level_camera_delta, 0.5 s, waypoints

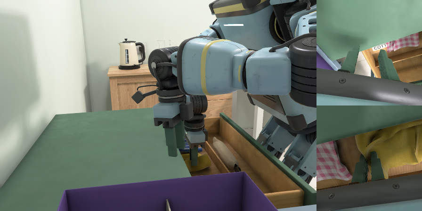R 106 454 853, 0 100 2, -13 -2 99, 8. L 35 289 615, 7 100 -4, 47 0 88, 38. Base. Camera 1153, -1 28 96, 100 4 0

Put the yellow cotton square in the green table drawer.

R502510486500500500496 L500500500500499500500 B499500500
